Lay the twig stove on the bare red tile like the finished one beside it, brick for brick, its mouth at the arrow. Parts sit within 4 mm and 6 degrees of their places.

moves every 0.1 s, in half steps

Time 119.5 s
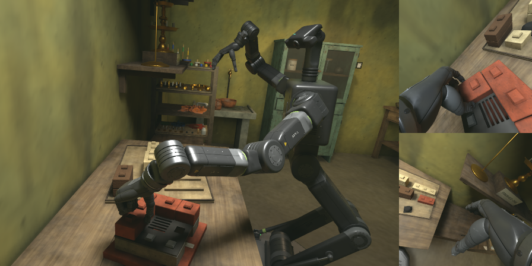C518 R541518596500600500403500523096t515488623i521606624m504606625r487607622l472604602e593511652 L471605396501600504595500469033t516486624i515420626m506455563r490457556l478459551e558568424

L504502501t501475495i502526494
Lt503473495i503527494
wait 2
Lt501487498i501514498
Lt499500500i499500500
L502496500t500501500i500499500
L502494500t500502500i500499500
L501484502t500502500i500499500
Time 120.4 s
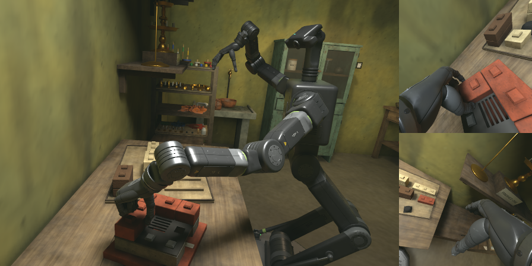C518 R541518596500600500403500523096t515488623i521606624m504606625r487607622l472604602e593511651 L471606396501600504595500469036t515488624i515417626m506455563r490457556l478459551e557567424

L503472507t500503500i500498500
L504454517t500507500i500493500m500501504r500501502l500501501
L504442534500498500500i500495500m500502507r500502506l500502505
L506438561500496500500m500502507r500500505
L507444586500494500500t500501500m500500506r500500503l501501502
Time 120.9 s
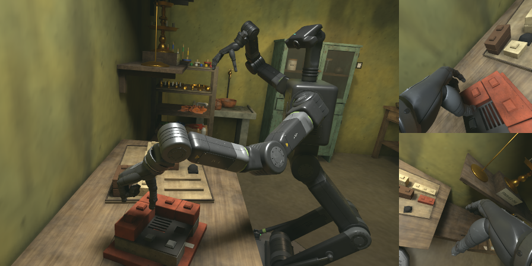C518 R541518596500600500403500523096t515488623i521606624m504606625r487607622l472604602e593511651 L471595402501600503596500470045t515495624i515412626m506457569r490459561l478461555e559569423

L508456605500492500500m500499504r500500502l501500502
L509466613500490500500m500499503r500500502
L508476617500492500500r500500502
L507482619500492500500r500500502l500500502
L509490619500492500500
